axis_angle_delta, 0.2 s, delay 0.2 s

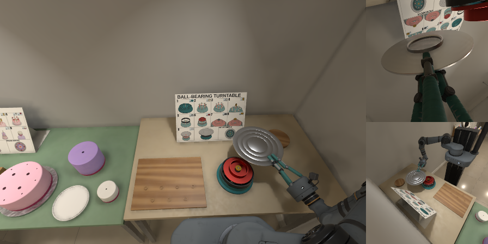R 442 -273 157, 91 41 -1, -36 79 -50, 11. Base. Camera 20 166 878, 68 -2 -73, -3 -100 0

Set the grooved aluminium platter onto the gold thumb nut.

position: -6.4 6.6 0.1; rotation: 0.05 -0.10 0.99 12.0; gripper: 0.0
base: 0.0 0.0 0.0
